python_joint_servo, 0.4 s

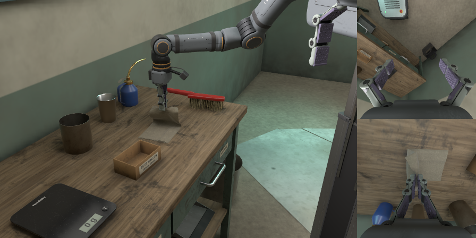R joints 7 35 81 34 -90 34, 449 -431 98, -1 0 -100, 63 78 -1, 4. L joints -3 132 120 126 -67 24, 402 337 456, 0 0 -100, 0 100 0, 106. Torso joints 873. Camera 742 658 599, -28 -85 -44, -95 31 0
right.servo_j([0.118, 0.603, 1.414, 0.595, -1.563, 0.593])
right.gripper.move(0.004)
left.servo_j([-0.058, 2.304, 2.095, 2.207, -1.176, 0.414])
left.gripper.move(0.106)
torso.move(0.873)

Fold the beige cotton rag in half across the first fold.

right.servo_j([0.271, 0.379, 1.222, 0.361, -1.516, 0.553])
right.gripper.move(0.000)
left.servo_j([-0.056, 2.300, 2.096, 2.206, -1.179, 0.415])
